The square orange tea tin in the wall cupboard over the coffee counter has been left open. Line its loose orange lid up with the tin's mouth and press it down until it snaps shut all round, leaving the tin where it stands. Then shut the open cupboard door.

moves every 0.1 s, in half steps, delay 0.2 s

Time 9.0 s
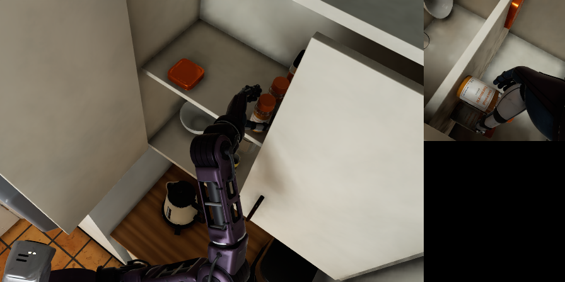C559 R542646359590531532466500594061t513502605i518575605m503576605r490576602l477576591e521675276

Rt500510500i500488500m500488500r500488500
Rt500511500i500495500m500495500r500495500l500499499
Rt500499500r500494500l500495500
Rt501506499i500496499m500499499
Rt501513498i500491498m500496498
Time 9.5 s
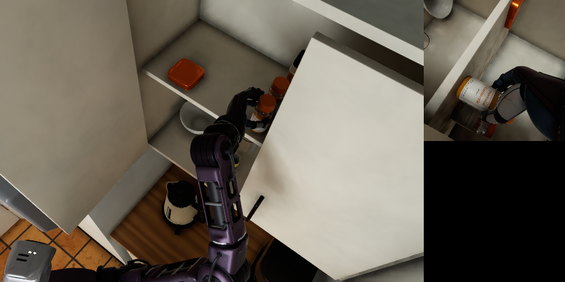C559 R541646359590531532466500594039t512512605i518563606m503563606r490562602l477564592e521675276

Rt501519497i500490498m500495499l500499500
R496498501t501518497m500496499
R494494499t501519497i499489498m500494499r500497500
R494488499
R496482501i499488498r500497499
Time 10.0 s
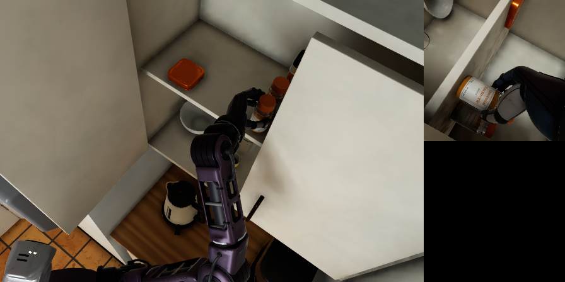C559 R542646359590531532466500594037t513512604i518562605m503562605r490558602l477560592e521674277

R496482501i500488498r500496499
hold
hold
hold
R481498519500496500500t499519496r500498499l500499500
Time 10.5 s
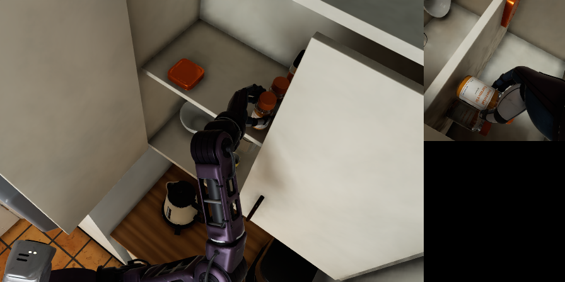C559 R541643360590531532466500594037t514512605i518562606m503561605r489556602l477560592e519673277

R464496542500492500500
R448496568500486500500
R443496584502484499500
R450498597502482499500
R460498601500482500500e475500581
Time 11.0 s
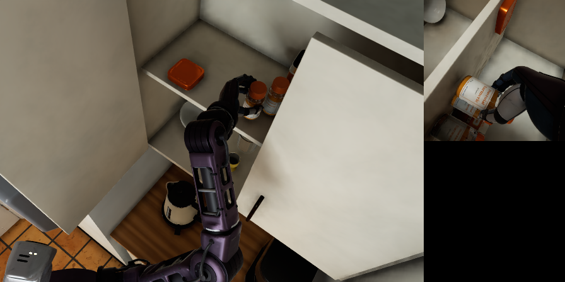C559 R534643370587531539459500591037t514512605i518562606m503561605r489556602l477559592e515670284

R468500601500482500500t498519497l500499500e478508591
R470502597500482500500e472512590
R466502595502482499500e463510585
R463500592502484499500
R464504579502486499500
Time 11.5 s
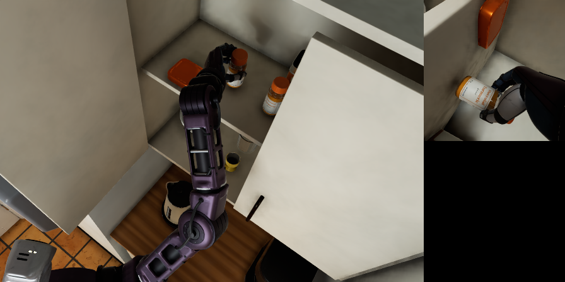C559 R525643397580532552445500584037t513512605i518561606m503561605r489556602l477559592e508671305

R469508563500488497500
R482510536
R494512512
R500508497
R500504493t498515497i500492498m500497499r501499500
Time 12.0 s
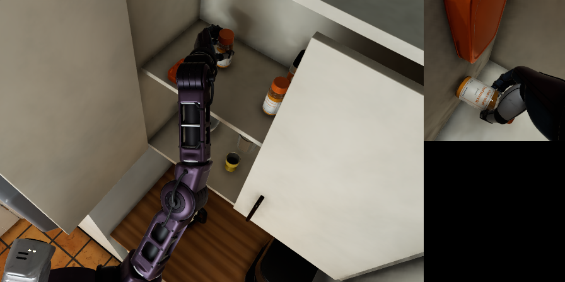C559 R520646409576531557440501580037t513512605i518561606m503561605r489556602l477559592e500673316

Rt499505500i500497500m500499500r500499500
Rt500499500i500501500m500501500r500501500l500501500
Rt500497500i500503500m500503500r500503500l500503500
Rt500496500i500505500m500505500r500505500l500505500
Rt501485499i500517499m500516500r500517501l500517499
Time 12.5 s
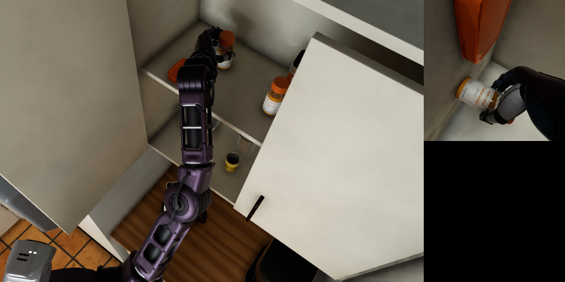C559 R520646409576531557440500580041t512509605i518563606m503562605r489558602l477560592e501673315

Rt500484499i500518499m500517500r500522500l499519497
R498500497t500491500i500513500m500514500r500518499l500514497
Rt500498500i500505500r500510499
Rl500503499
Rt500501500l500502499
